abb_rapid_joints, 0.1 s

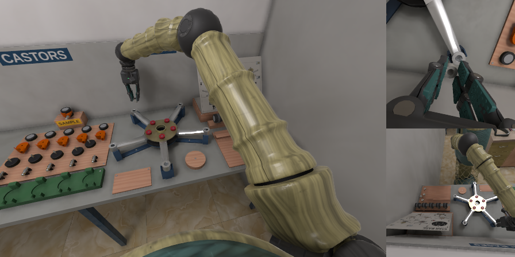R joints 118 4 32 55 -29 -69 39, 974 -49 176, 1 5 -100, 26 96 6, 20. Torso joints 576. Base. Head -24 42. Camera 127 -34 624, 68 -30 -66, -40 -91 0
MoveAbsJ [118.4,3.9,31.8,55.3,-28.6,-68.7,39.0], vmax, fine, tool0;
g_MoveTo 20.2;
Set_torso [576.2];
Set_base [0.0,0.0,0.0];
Set_head [-23.9,41.5];

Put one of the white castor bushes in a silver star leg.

MoveAbsJ [115.9,2.1,32.8,50.8,-29.2,-70.3,34.0], vmax, fine, tool0;
g_MoveTo 11.0;
Set_head [-23.8,41.5];
